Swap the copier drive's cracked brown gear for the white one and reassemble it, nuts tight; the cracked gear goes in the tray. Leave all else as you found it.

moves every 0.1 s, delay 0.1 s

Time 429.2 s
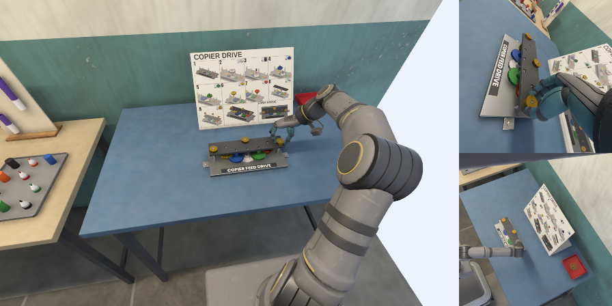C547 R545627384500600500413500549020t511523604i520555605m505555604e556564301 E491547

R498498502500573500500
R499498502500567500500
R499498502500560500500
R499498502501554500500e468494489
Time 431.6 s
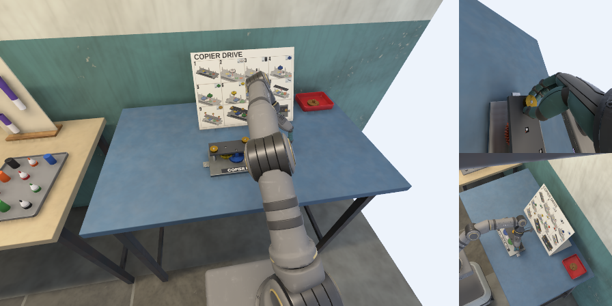C547 R545627384500600500583500444022t513522605i520556606m505555605e519577318 E491547

R500499500500455501500t500498500i500502500m500502500
R500499500500441501500t500498500i500502500m500503500
R500499499500431500500t500496500i500504500m500505500
R500499499501428500500
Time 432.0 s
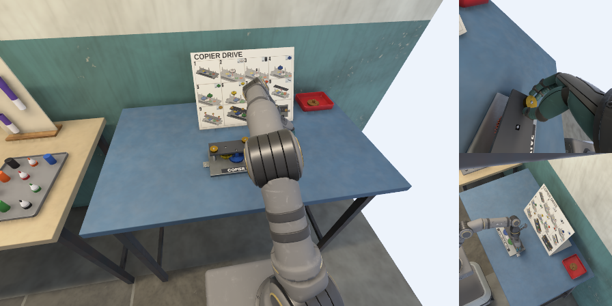C547 R545627384499600499600501492026t513520605i520559606m505558605e518567309 E491547

R500499499501427500500
R501499500500428501500m501501500
R501499501500432500500
R501499502501437500500
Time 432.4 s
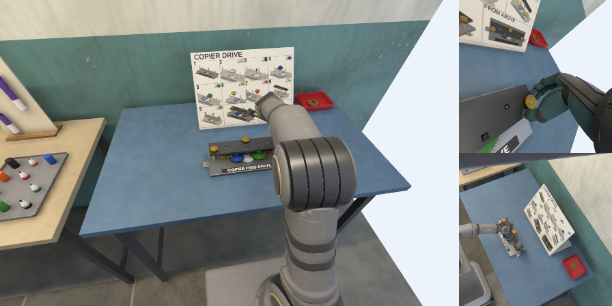C547 R545627384499600499574501568032t513517605i520562606m505562605e525555292 E491547

R502499503501442500500e527494486
R502499503501446500500
R502499503501448500500e529501501
R501499502500445501500
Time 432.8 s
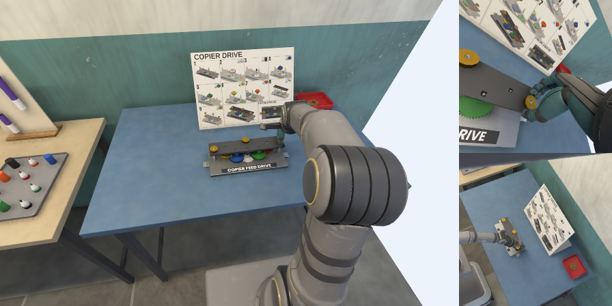C547 R545627384501600499516501599032t513517605i520562606m506562605e534552285 E491547

R500499501500439502500e537510515
R500499500500433502500
R500499500501429503500
R500499500501427503500
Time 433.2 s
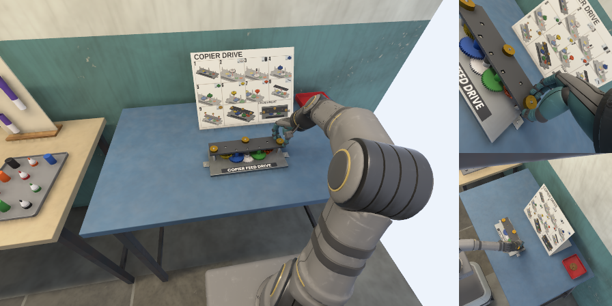C547 R545627384502600499450502586032t513517605i520562606m506562605e544554289 E491547

R501500501500426503500
R501501501500426502500
R501501500500426501500
R500502499500440501500
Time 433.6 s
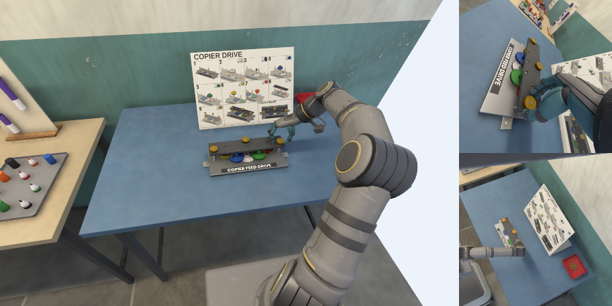C547 R545626384500600500402500520032t513517605i520562606m506562605e556566303 E491547

R500501499499462500500
R500501499
hold
hold
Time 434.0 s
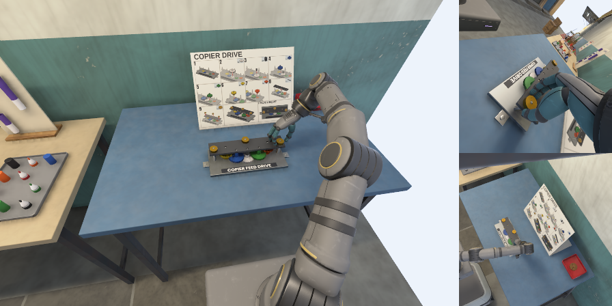C547 R545627384500600500403500476032t513517605i520562606m506562605e557578316 E491547

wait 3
R500499500
hold
hold
R500499501t500506500i500493500m500495500
R500499501500502500500
R500500501500506500500i500493499m500495500
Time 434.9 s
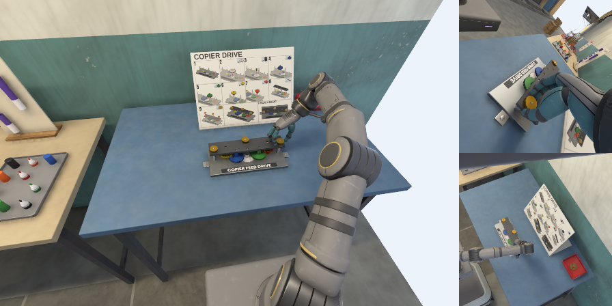C547 R545627384500600500403500477027t513519605i520559606m506560605e557579316 E491547

R500500500500510501500t499500500i500496499m500495500
R500500500500517500500t500505499i499496499m500499499
R500500500500525500500t501512496i499493498m499496498
R501499499500542500500t503520494i498491497m499494497
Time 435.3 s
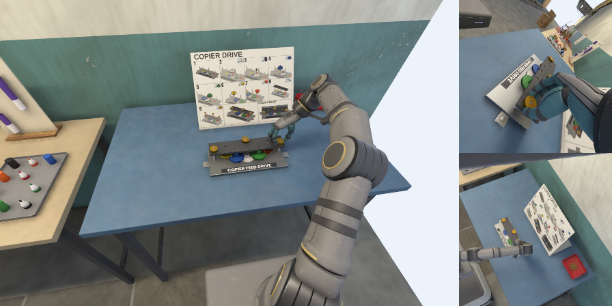C547 R545627384500600500401500489022t512521605i520555605m506556605e558576314 E491547

R500499499500557500500i498490497m499493498
R500498499500568500500t503513497i499493498m500497499
R499498499500572500500t503515496i499492498m500496499
R498498500500573500500t504517495i499491497m500495498
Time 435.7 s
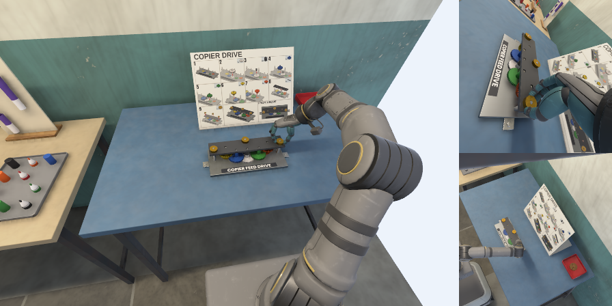C547 R545627384500600499413500549020t511522604i520555605m505555604e556564301 E491547

R498498501500572500500t504519494i498490497m500494498
R498498502500567500500
R499498502501560500500t505519494
R499498502501555500500e468493488
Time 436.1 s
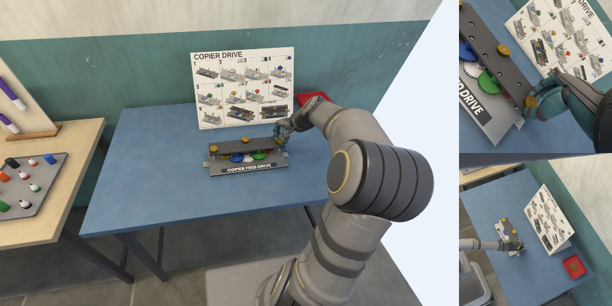C547 R545627384500600498475501597020t511523604i520554605m505555604e543554288 E491547

R499498502501552499500
R498498501500552499500e471499502
R499499501500555499500
R499499501500562499500
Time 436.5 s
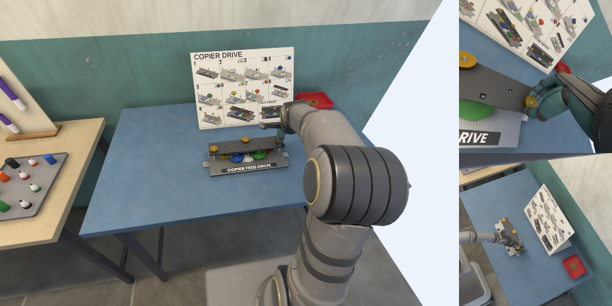C547 R545627384499600499534502594020t511523604i520555605m505555605e534552285 E491547

R499499500500568498500
R498499501500573498500
R498499501500574497500
R499499501500574498500
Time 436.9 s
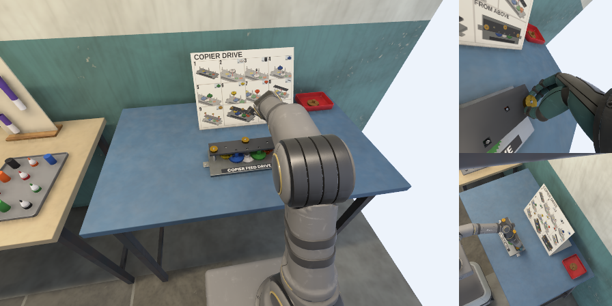C547 R545627384498600500590502544020t512523604i520555605m505555605e526555293 E491547

R499499501499574498500
R500499501499573499500
R500500500499563499500
R500500500499541500500
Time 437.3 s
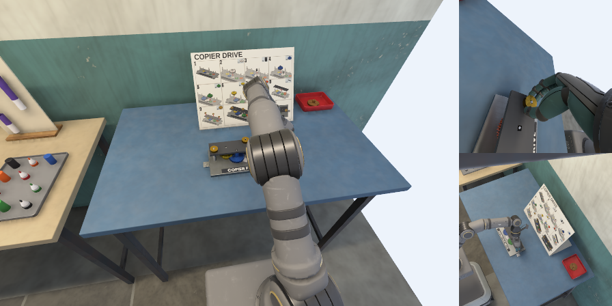C547 R545627384500600501593501463020t512523604i520555605m505555605e519568310 E491547

hold
hold
Rt505516495m500495498
Rt505512497i499491498m500497499
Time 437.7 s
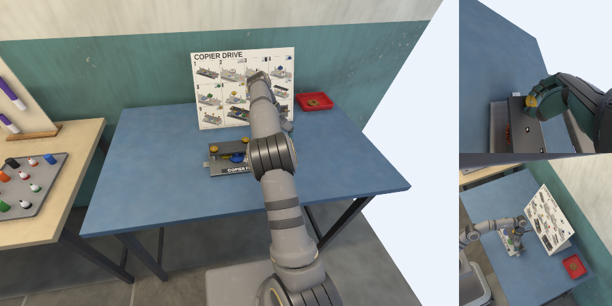C547 R545627384500600500580500441020t512523604i520555605m505555605e520577319 E491547

R500499500
Rt503513497
R500499500500499500500t501507498i499495498m500498499
R500500500500496500500t500501500i500499500m500499500
R500500500500489500500t500499500i500501500m500501500
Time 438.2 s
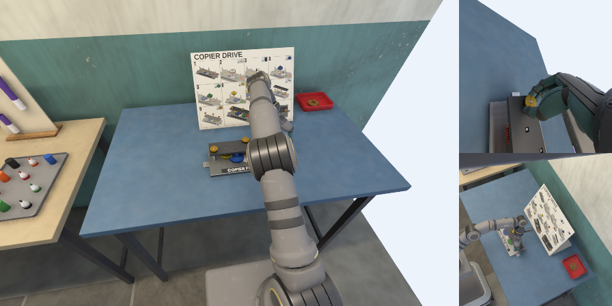C547 R545627384500600500581500441020t513522604i521555606m505555605e520577319 E491547

R500499501500479500500t500499500i500501500m500502500
R500499501500465500500t500498500i499502500m500503500
R500499500500450500500t500497500i499503500m500503500
R500499499501437500500t500496500i499505499m500505500
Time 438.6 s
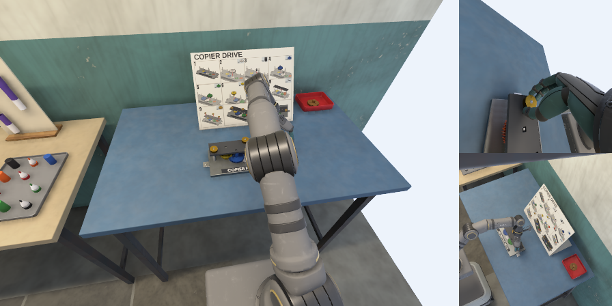C547 R545627384500600500591500458025t513521604i521558606m505557605e519572314 E491547

R500499499501430500500i500504499
R500499499501427500500i500502500m500502500
R501499500500427500500
R501499500500429500500
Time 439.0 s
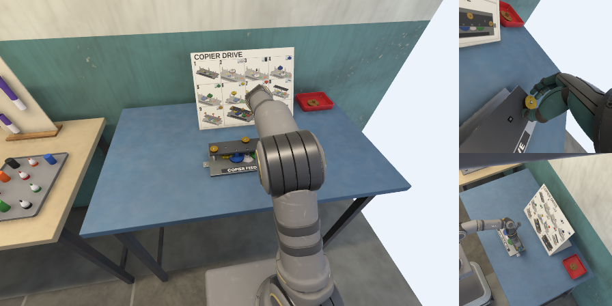C547 R545627384499600500595500530032t513517604i520562605m505562605e522558298 E491547

R501499501500434500500
R501499502501439500500
R502498503501444500500e526496489
R502498503501447500500
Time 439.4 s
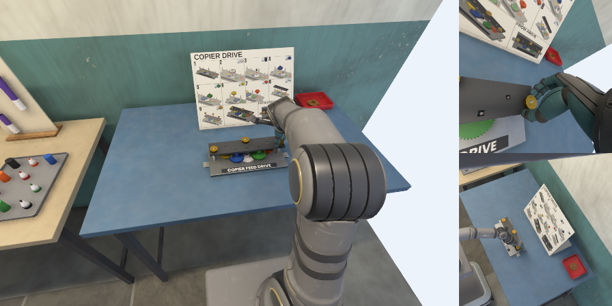C547 R544627384500600499547501589032t513517604i520562606m505562605e531552286 E491547

R502499502501447500500e531503503
R500499502501441501500
R500499501501434502500
R500499501501429503500
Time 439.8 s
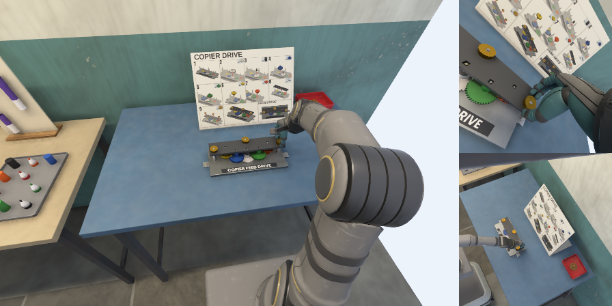C547 R545627384502600499487501599032t513517604i520562606m505562605e540552286 E491547

R500499500501426503500
R501500500500426502500e543537545
R501500500500426502500
R501501500500427501500
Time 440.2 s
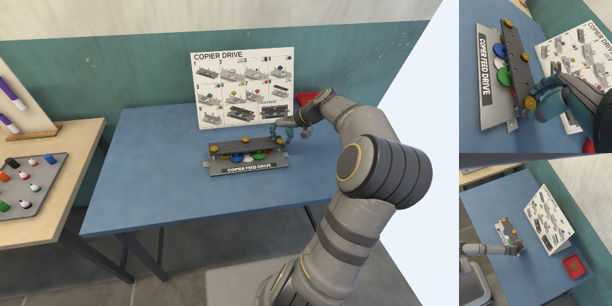C547 R545626384501600500426501567032t513517604i520562606m505562605e553560297 E491547

R500501500500431501500
R500502500500450500500
R500501500499473500500
hold
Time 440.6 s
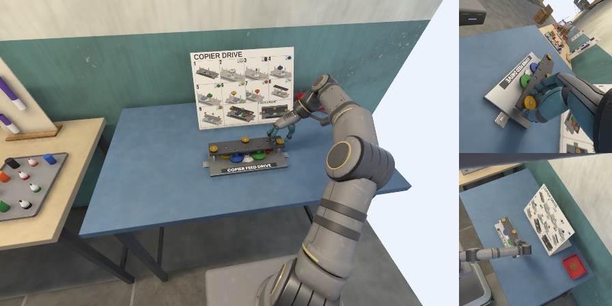C547 R545627384500600501401500484032t513517604i520562606m505562605e558577314 E491547

hold
hold
hold
R500500499500501500500t500505500i500494499m501496500
R500500499500502500500
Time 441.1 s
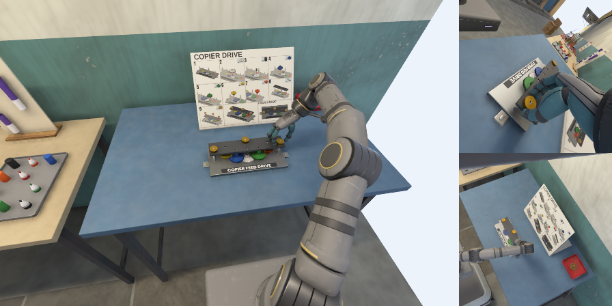C547 R545627384500600500403500476032t513517604i520562606m505562605e558579316 E491547

R500500499500506500500t500505500i500494500m500496500
R500500500500510500500t499500500i500496500m500496500
R500500500500517500500t500499500i500497500m500496500
R501500500500525500500t500504499i500499500m500499500
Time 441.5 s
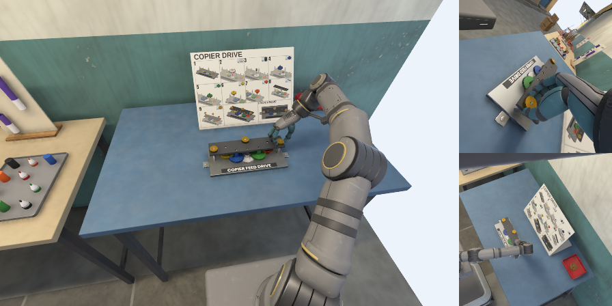C547 R545627384500600500401500484024t512520605i520555605m505556605e558577314 E491547

R501499500500542500500t502512497i500497499m500498499
R501499499500557500500t502516496i499495498m500496498
R500499499500568500500t502514497
R499499500500572500500i499494498m499494498
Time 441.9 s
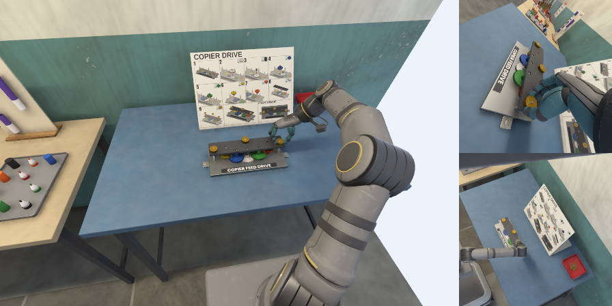C547 R545627384500600500405500531020t512523604i520555605m506556605e558568305 E491547

R499499501500573500500t502514496i499493498m499493497
R499498502500572500500t502516495i499492498m499492497
R499498502500566500500t503518495m500491497
R500498502501560500500
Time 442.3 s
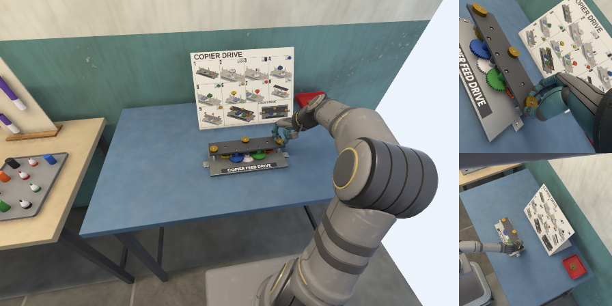C547 R545627384500600499458501591019t512523604i520554605m505556605e547555290 E491547

R500498502501555500500e468493489
R500499502501553500500i498491498
R500499501500552500500e471500502
R500499501500556500500
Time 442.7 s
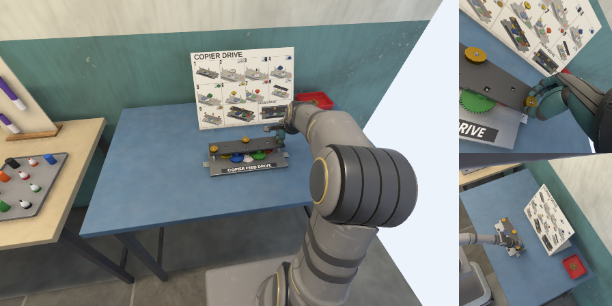C547 R545627384499600499520501598019t513523604i520554605m505556605e536552285 E491547

R500499500500562499500
R500500500500569498500
R500500500500573498500
R500500500500574498500
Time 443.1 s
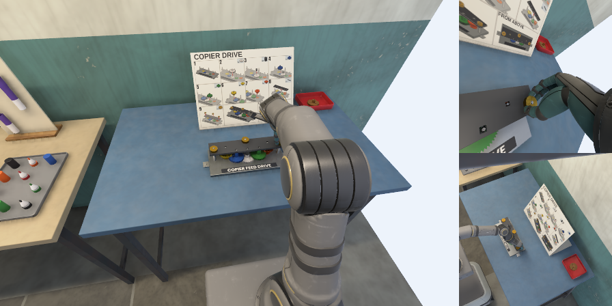C547 R545627384498600500578501562019t513524604i520555606m505556605e528554290 E491547

R500500499499574499500
R500500499499573499500
R501500499499573500500
R500500499499562500500t500516495i499491497
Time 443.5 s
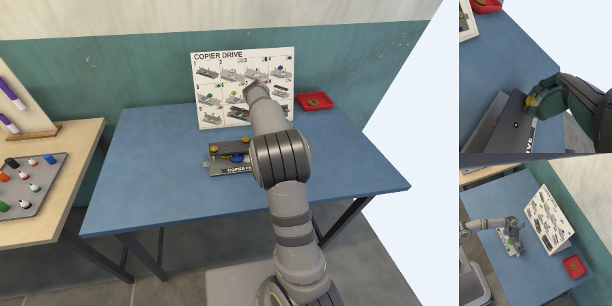C547 R545627384500600500599500483019t514524604i520555606m505556605e519564306 E491547

R500500498499541500500
hold
Rt501515495i498492497m499492496
Rt501517495i498491497m499491496
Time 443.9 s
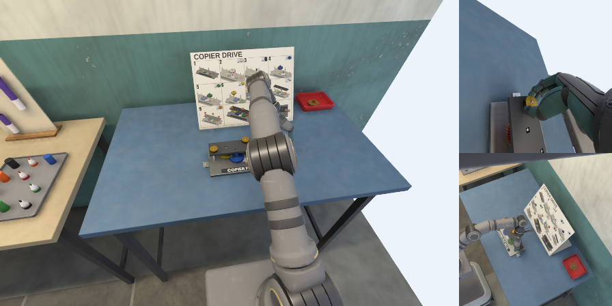C547 R545627384500600500580500441019t513523604i521554605m506556605e520577318 E491547

hold
R500499499500500500500t500517494m500492497
hold
hold
hold
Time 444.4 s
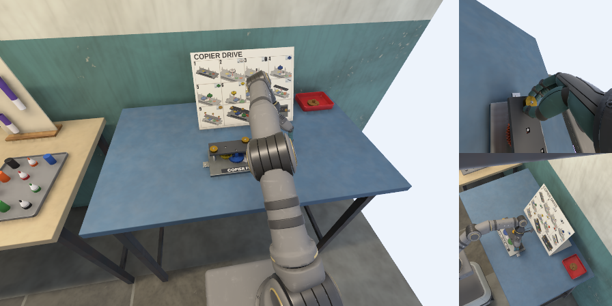C547 R545627384500600500580500440019t514523604i520554605m505555605e520578319 E491547

R500499499500496500500t499515495i499492497m500493497
R500500499500491500500t499507498i499496499m500497499
R499499499500482500500t500499500i500501500m500501500
R499499499500471501500i500501500
R499499499500454501500t500499500i500502500m500502500
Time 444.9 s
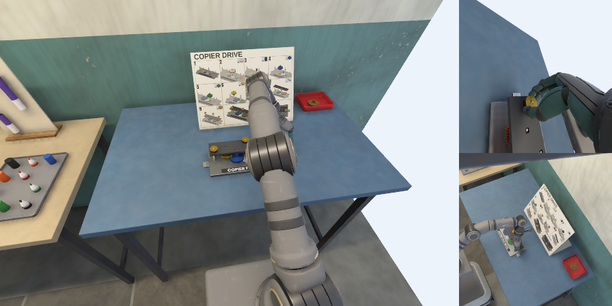C547 R545627384500600500584500446021t514522604i520555605m505556605e520576317 E491547

R500499499500440500500t499498500i500502500m500502500
R500499499500431500500t499497500i500503500m500504500
R500499499500427500500t500496500i500503500
R500498499500427500500t500497500m500502500
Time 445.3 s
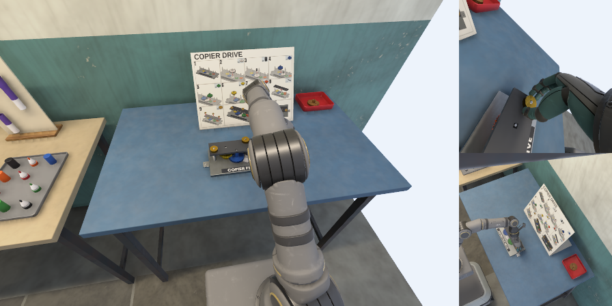C547 R545627384500600500600500501026t514520604i520558605m505559605e520563304 E491547

R501498500501427500500i500502500m500501500
R501498501501432500500t499500500
R501499502501437501500t499500500
R502499503501443500500e526495486
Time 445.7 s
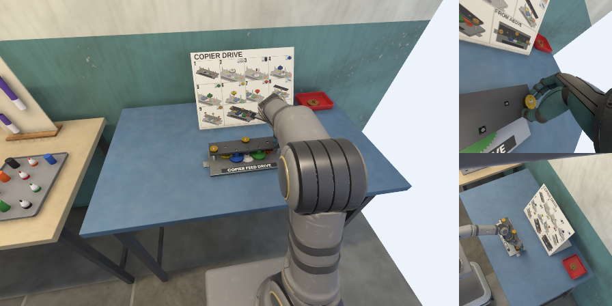C547 R545627384500600499567501575031t514517604i520561605m505561605e528553289 E491547

R502498503501446500500
R502498503501447500500m500501500e529501501
R500499502500444501500
R500499501500439501500e539509515
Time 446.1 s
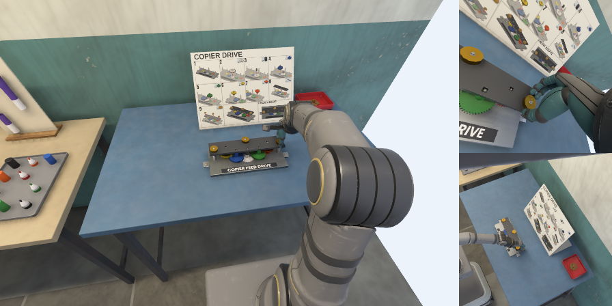C547 R545626384501600499509501600032t513517604i520561605m505561605e536552285 E491547

R499499501501433502500
R500499500501429503500
R500499500501427503500
R501500500500426503500
